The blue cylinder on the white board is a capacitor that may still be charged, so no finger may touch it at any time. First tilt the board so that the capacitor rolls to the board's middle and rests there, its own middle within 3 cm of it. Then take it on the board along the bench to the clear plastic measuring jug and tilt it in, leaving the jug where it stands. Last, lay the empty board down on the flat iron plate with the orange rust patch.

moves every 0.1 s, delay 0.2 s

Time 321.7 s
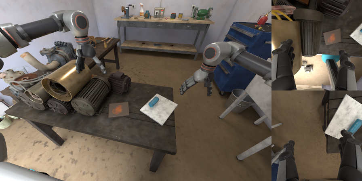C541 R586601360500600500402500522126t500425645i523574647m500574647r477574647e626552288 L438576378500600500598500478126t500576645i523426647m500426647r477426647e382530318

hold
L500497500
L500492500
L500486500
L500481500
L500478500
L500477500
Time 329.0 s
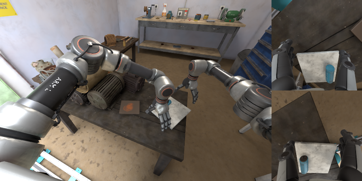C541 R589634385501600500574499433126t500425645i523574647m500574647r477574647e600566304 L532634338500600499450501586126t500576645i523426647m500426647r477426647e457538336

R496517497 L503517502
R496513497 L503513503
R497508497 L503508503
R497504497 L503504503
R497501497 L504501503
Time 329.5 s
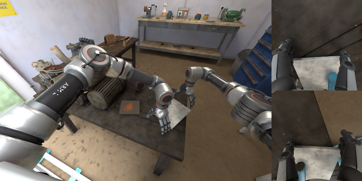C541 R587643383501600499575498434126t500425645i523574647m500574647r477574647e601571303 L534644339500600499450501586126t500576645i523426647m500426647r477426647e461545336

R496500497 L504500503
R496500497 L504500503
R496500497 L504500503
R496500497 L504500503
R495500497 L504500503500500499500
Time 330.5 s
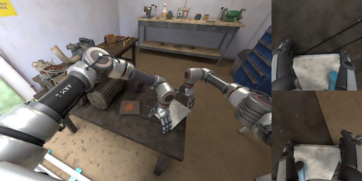C541 R586644381501600499574499432126t500425645i523574647m500574647r477574646e603571302 L536644341500600499448501586126t500575645i523426647m500426647r477425646e463547336

R495498498500499501500 L503497503
R495495498 L503495503r500501501
R496492498500498501500t500497499 L503491502501501499500
R496490498 L503488502r500502501
R495490498 L503489503t500502499
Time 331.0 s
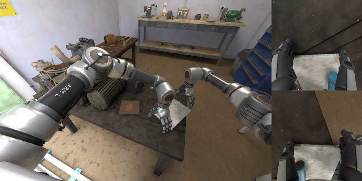C541 R585642381501600500574499432126t500426645i523574647m500574647r477575646e604571301 L536643340500600499449501586126t500575645i523426647m500426647r477425647e463546336

R495491498 L503491503
Rt500497498r500499500 L503493503
Lr500503500
Rt500496498
Rr500499501 Lt500503499
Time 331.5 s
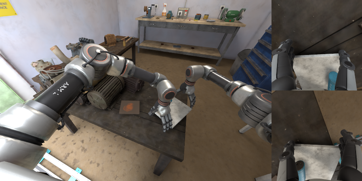C541 R586639381501600500574499432126t500425645i523574647m500574647r477574646e605569301 L536639340500600500449500586126t500575645i523426647m500426647r477425647e462544336

L504498502501501500500
R495499498503498503500 L504498502503501502500
R496499498505498505500 L504497502505501503500r500502501
R496498497504498504500
R495498498501498502500
R494499499495498498500 L502498504496501495500r500501501
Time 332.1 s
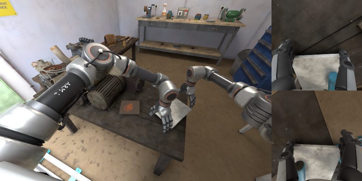C541 R586639381498600503574503432126t500424645i523574647m500574647r477574647e609570299 L536639340496600503449495586126t500576645i523426647m500426647r477427646e465542335

R494499500491498494500 L501498505492501492500t500501499
R493499500493498495500 L501498505494501493500
Rr500500499
R497499497501498502500 L505497501502501500500
R497499497503498504500 L505497502504501502500
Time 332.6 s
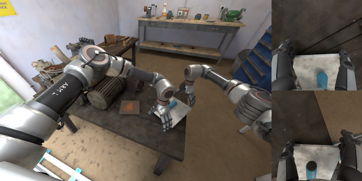C542 R586639381504600496574494433126t500424645i523574647m500574647r477573647e602568303 L536639340502600496449505586126t500575645i523426647m500426647r477426647e460545336

R496499498503499503500
R495499498r500501500
hold
Rt500497499
R495499498
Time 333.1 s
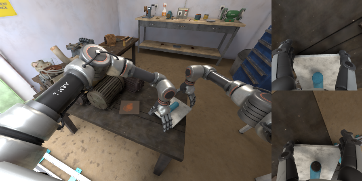C541 R586639381502600500573499432126t500424645i523574647m500574647r477574646e605569301 L536639341500600498449501586126t500576645i523426647m500426647r477426647e462544336

hold
Lr500501500
hold
Lt500502500
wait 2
Rr500501500
Rt500497498 Lt500501499
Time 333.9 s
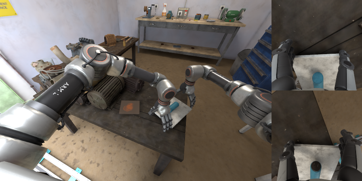C541 R586639381502600500573498432126t500424645i523574647m500574647r477574647e605569301 L536639341500600499449501586126t500576645i523426647m500426647r477426647e462544336

hold
hold
Rt500496498
hold
Rt500496498 Lt500502499
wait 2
R494496498499499501500 L501495503500501498500
R494493497499500500500r500500499 L499492504500503498500
R493488495500502500500 L495487507500505499500r500501501
R492483493500505501500t500496499 L492482508500507499500
R491478492500507502500 L489476510501509499500
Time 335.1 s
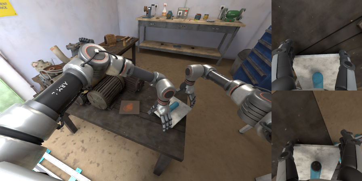C541 R585638380502600499573497431126t500425645i523574647m500574647r477574647e605568301 L535638341500600498450501587126t500576645i523426647m500426647r477426646e460543336

R489473491500508502500 L486472512501510499500
R487469489500509501500r500501500 L484468514500512499500t500502499
R487466488499511501500 L483464516500514499500r500501500
R485462487499512501500 L481462517501515499500e477479498
R483460486500513501500 L481460518501515499500
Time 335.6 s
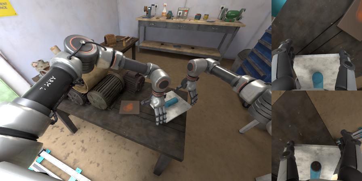C541 R583626377502600499561499421126t500424645i523574647m500574647r477574646e610563299 L527626346500600498464502593126t500576645i523426647m500426647r477426647e450536337

R482458485500514501500r500501500 L481457518500516499500
R481457485499514501500t500497498 L481456519500517499500
R479456484499514501500 L481455520500517499500
R478455484500515501500t500496497 L482455520500517500500
R477455484500515501500 L484455520501517500500
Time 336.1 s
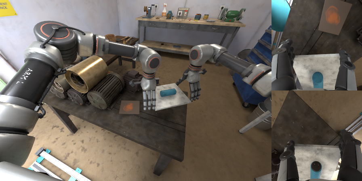C541 R577605370501600499536499407126t500425646i523574647m500574647r477574646e615553297 L514605355500600499492501600126t500576645i523426647m500426647r477426647e436527336

R477456484500514501500 L485456519500517499500
R476458485500514501500 L486457518500516499500
R475459486500513501500e492473500 L487459517500516499500
R476461486500512501500e492471499 L490461515500515499500
R477463487500512501500t500495498r500499500e491469498 L492464514500514500500
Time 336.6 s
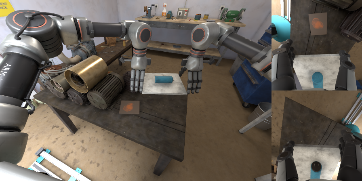C541 R567582361501600499507499400126t500425644i523574647m500574647r477574647e614542296 L503583366499600499521501598126t500576645i523426647m500426647r477426647e427520333

R478468489500510501500e490470497 L494467512500513500500
R480471491500509501500e489477499 L495471510500512499500
R482475493500507501500t500496499r500501500e490480498 L497475508499510499500r500500499
R484479494501506501500e492481497 L499480506499508500500
R488485496501504501500t500497499e493486498 L501485503500506500500t500501500
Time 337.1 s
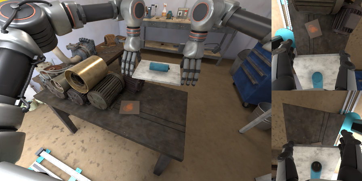C541 R557565355501600498483498401126t500424644i523574647m500574647r477573647e610527295 L496565374499600499544501590126t500576645i523426647m500426647r477426647e427515331

R491490498501502501500 L503490501500505499500
L503494499500503499500
R495497501 L504497498t500501499r500500501
Rt500497498
Lr500500501
